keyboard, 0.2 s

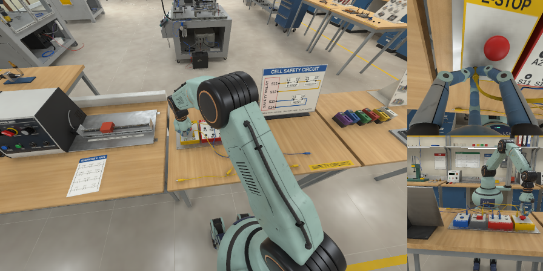R -111 646 470, 0 100 1, 97 0 -24, 7, tips 0 -10 146, 10 5 146, -11 5 146. Base. Camera 715, 0 81 59, 100 0 0

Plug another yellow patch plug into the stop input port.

> r8 z14 thumb 0 -14 5 index 16 9 7 middle -15 9 7
